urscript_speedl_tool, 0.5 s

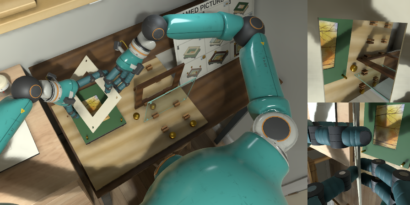R -65 719 436, -52 74 -42, 58 67 47, 0, tips 0 -7 144, 12 7 146, -12 6 146. L -130 772 446, 56 73 41, 55 -69 47, 126, tips 0 92 134, 12 -91 136, -12 -92 135. Base. Camera 1728, 9 87 48, 100 -10 0

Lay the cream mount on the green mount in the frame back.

speedl(in_tool([0.000, 0.000, 0.000, 0.00, 0.00, 0.00]), a=5) # right
rq_move(255) # right
set_thumb([0.000, -0.002, 0.002]) # right
set_index([0.000, -0.004, -0.002]) # right
set_middle([0.000, 0.000, 0.000]) # right
speedl(in_tool([0.001, 0.001, 0.005, 0.00, 0.00, 0.00]), a=5) # left
rq_move(0) # left
set_thumb([0.000, -0.010, 0.004]) # left
set_index([0.000, 0.001, -0.001]) # left
set_middle([0.000, -0.001, -0.002]) # left
set_base([0.000, 0.000, 0.000])
